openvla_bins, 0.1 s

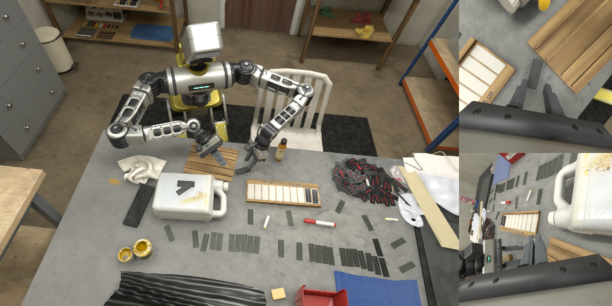R -28 42 1206, 59 75 30, -81 55 21, 1. L 92 45 1317, -36 64 67, -36 -76 54, 33. Base. Camera 1848, 4 -59 -81

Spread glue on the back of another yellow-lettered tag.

133 132 146 130 133 126 1 128 128 128 128 128 128 76 128 128 128
